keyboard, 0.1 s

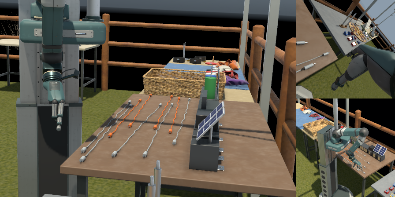R -280 384 1364, 1 100 0, 24 0 -97, 72, tips 15 -12 123, 15 106 124, 6 44 75. Base. Camera 498, 1 21 98, 100 -4 0

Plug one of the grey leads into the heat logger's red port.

> d3 r2 s2 q1 x2 thumb 0 2 0 index 0 -2 0
